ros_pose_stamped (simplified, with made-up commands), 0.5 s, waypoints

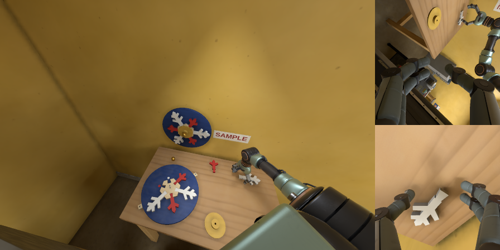R 367 -542 899, 0 -3 -100, 100 -1 0, 77, tips 0 -48 146, 12 46 146, -12 47 147. L 155 35 1089, -4 -85 -53, 34 -51 79, 25, tips 0 21 145, 12 -20 147, -12 -20 147. Base. Head -26 39. Camera 128 -39 1690, 70 -34 -63, -44 -90 0
right_pose: {position: {x: 0.3667, y: -0.5425, z: 0.8992}, orientation: {x: 0.709, y: 0.705, z: -0.007, w: 0.011}}
right_gripper: {position: 0.0771}
right_thumb: {thumb_x: 0.0000, thumb_y: -0.0477, thumb_z: 0.1456}
right_index: {index_x: 0.0115, index_y: 0.0464, index_z: 0.1464}
right_middle: {middle_x: -0.0115, middle_y: 0.0467, middle_z: 0.1467}
left_pose: {position: {x: 0.1546, y: 0.0351, z: 1.0891}, orientation: {x: 0.862, y: 0.140, z: -0.103, w: 0.476}}
left_gripper: {position: 0.0246}
left_thumb: {thumb_x: 0.0000, thumb_y: 0.0213, thumb_z: 0.1454}
left_index: {index_x: 0.0115, index_y: -0.0204, index_z: 0.1468}
left_middle: {middle_x: -0.0115, middle_y: -0.0204, middle_z: 0.1468}
base: {forward: 0.0000, left: 0.0000, turn_left: 0.000}
head: {pan: -0.451, tilt: 0.681}

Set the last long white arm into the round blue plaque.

right_pose: {position: {x: 0.3311, y: -0.6126, z: 0.8971}, orientation: {x: 0.769, y: 0.639, z: -0.002, w: 0.002}}
right_gripper: {position: 0.0773}
right_index: {index_x: 0.0115, index_y: 0.0468, index_z: 0.1464}
right_middle: {middle_x: -0.0115, middle_y: 0.0466, middle_z: 0.1467}
left_pose: {position: {x: 0.1548, y: 0.0352, z: 1.0891}, orientation: {x: 0.862, y: 0.141, z: -0.103, w: 0.475}}
left_gripper: {position: 0.0250}
left_thumb: {thumb_x: 0.0000, thumb_y: 0.0212, thumb_z: 0.1457}
left_index: {index_x: 0.0115, index_y: -0.0208, index_z: 0.1469}
left_middle: {middle_x: -0.0115, middle_y: -0.0208, middle_z: 0.1469}
head: {pan: -0.448, tilt: 0.681}
